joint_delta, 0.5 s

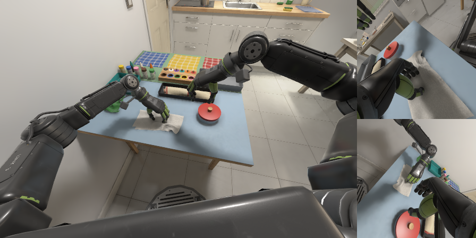R joints 94 58 -82 113 104 -64 -11, 433 -151 189, -1 0 -100, 41 91 0, 48, tips 15 15 125, 21 78 125, 4 79 125, -12 78 122, -28 81 109. L joints 70 24 -75 72 105 -76 -69, 490 40 18, -1 0 -100, 35 93 -1, 40, tips 15 -20 124, 21 -74 126, 4 -75 126, -12 -75 121, -27 -77 110. Torso joints 337. Base. Camera 97 -11 518, 60 -8 -79, -14 -99 0

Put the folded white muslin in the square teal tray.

R500499500498500500499501t500500500i500500500m500501500r500500500l500500500 L494497499494497503493498t500498500i500503500m499503500r500503500l500502500
